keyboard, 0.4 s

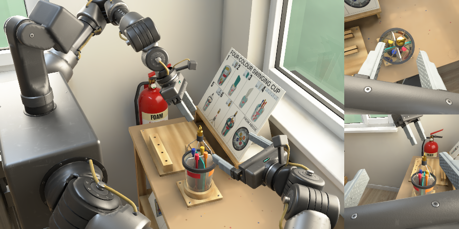R 148 580 784, -56 7 83, 82 -14 56, 110. L 48 631 1046, 51 85 -10, -19 0 -98, 50. Base. Camera 947, -1 52 85, 100 2 0

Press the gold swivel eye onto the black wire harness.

L> a14 r23 w3
